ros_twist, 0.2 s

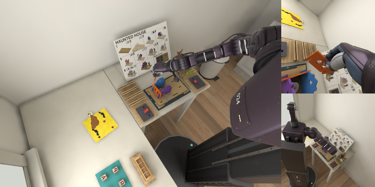R 383 -319 205, 16 -15 -97, 99 2 16, 0, tips 13 33 103, 19 44 105, 5 44 105, -9 35 47, -18 35 43. Base. Camera 353 242 921, 10 -50 -86, -97 -25 3

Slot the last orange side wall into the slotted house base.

twist: {linear: {x: -0.125, y: -0.070, z: 0.077}, angular: {x: -0.02, y: 0.07, z: 0.71}}
gripper: {position: 0.000}
thumb: {thumb_x: 0.000, thumb_y: 0.000, thumb_z: 0.000}
index: {index_x: 0.000, index_y: 0.000, index_z: 0.000}
middle: {middle_x: 0.000, middle_y: 0.000, middle_z: 0.000}
ring: {ring_x: 0.000, ring_y: 0.000, ring_z: 0.000}
little: {little_x: 0.000, little_y: 0.000, little_z: 0.000}
cmd_vel: {linear: {x: 0.000, y: 0.000}, angular: {z: 0.00}}
